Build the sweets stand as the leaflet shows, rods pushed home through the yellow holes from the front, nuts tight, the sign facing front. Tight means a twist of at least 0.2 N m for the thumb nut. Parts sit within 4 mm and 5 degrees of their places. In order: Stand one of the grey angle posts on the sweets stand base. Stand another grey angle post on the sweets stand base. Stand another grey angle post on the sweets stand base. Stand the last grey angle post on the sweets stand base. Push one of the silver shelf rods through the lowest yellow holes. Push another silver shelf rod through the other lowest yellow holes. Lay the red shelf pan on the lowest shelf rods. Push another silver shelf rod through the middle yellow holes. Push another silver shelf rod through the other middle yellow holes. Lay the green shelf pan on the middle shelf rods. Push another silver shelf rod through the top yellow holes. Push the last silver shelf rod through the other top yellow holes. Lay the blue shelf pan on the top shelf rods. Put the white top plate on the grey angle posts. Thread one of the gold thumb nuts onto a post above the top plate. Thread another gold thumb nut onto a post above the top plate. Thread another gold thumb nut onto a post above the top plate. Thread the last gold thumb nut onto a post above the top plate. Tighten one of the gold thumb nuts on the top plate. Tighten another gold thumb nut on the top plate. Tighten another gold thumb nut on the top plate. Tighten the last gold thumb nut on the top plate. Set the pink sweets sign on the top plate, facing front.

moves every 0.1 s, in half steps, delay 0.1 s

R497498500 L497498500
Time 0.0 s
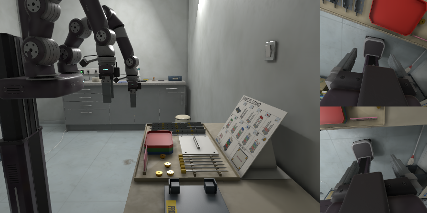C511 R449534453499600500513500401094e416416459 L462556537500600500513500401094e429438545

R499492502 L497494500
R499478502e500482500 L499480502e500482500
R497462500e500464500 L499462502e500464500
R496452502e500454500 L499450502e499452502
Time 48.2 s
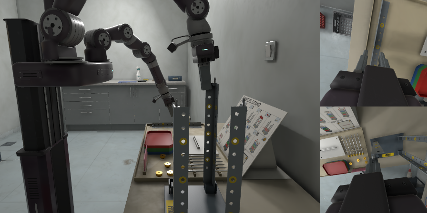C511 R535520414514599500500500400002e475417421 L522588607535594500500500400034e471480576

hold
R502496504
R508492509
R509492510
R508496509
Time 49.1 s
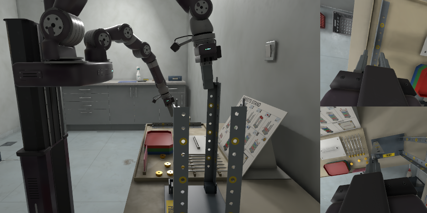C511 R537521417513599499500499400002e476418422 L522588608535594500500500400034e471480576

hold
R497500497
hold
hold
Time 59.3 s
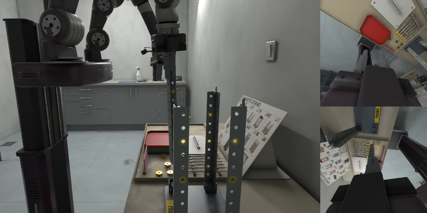C511 R506511415502600507401503483002e458402421 L494521542497599484534486407034e459407537

R497506448486538504500 L473470579525554492500
R496524473493520502500 L479474566521546494500
R496528492497506500500 L485482543514532496500
L493490520508514499500
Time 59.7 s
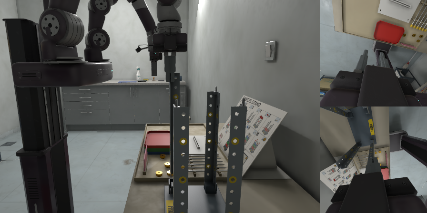C511 R506515408500600500400500500002e461405419 L490516556500600498501498400034e452404538

R499502502
hold
hold
hold
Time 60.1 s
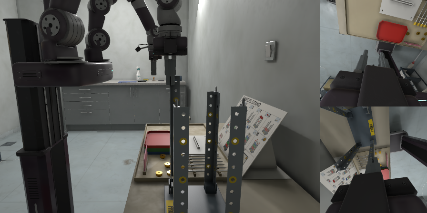C511 R506515408500600500400500500002e462405419 L490516557500600500500500400034e452404538

R498500499
R501504498 L497500500
R503506497
R503508497
R501510498
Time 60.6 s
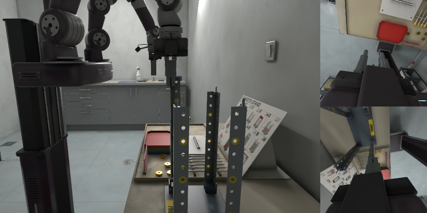C511 R507517408500600500400500500002e463406418 L490516557500600500500500400034e452404538

R500508500
R498508499
R497508500
R497508500
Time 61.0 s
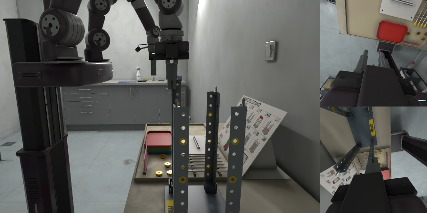C511 R507519408500600500400500500002e465407418 L490516557500600500500500400034e452404538

R497508500
R498508499
R498508499
R497498500
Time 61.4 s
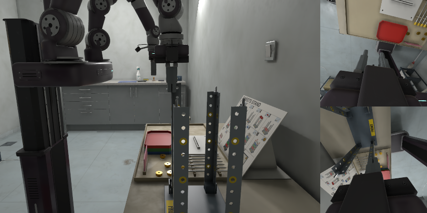C511 R507521408500600500400500500002e466408417 L490516557500600500500500400034e452404538

hold
hold
hold
hold
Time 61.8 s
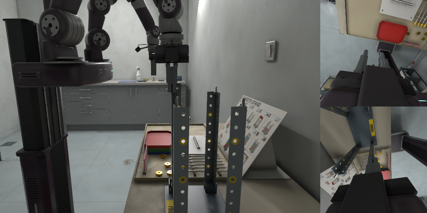C511 R507521408500600500400500500002e466408418 L490516557500600500500500400034e452404538

hold
R492494504
R488492508
R487494513
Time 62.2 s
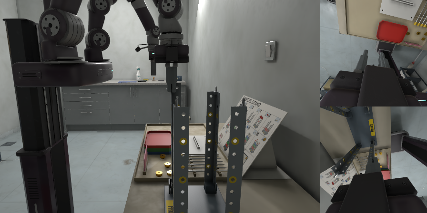C511 R506520408500600500400500500002e465407418 L490516557500600500500500400034e452404538

R488496511
R492500506
R496504502
R498510499503500503500
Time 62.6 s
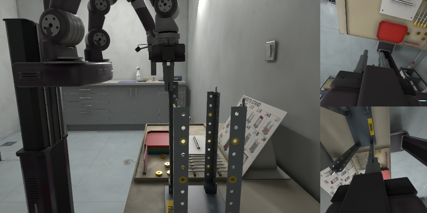C511 R505520410501600499400501500002e464407419 L490516557500600500500500400034e452404538

R500512497
R497508497
hold
hold
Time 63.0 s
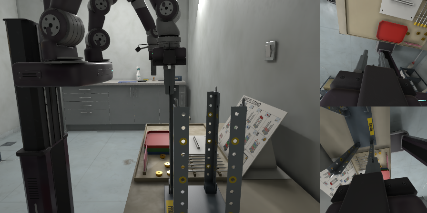C511 R505523409500600500400500500002e466408418 L490516557500600500500500400034e452404538

hold
R497508500
R498520499500500503500
R500526497
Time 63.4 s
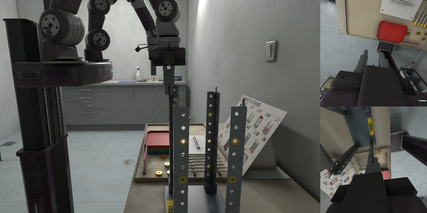C511 R505524409500600500400500500002e467409418 L490516557500600500500500400034e452404538

R498524499499500502526
R497514500
R497502500
hold
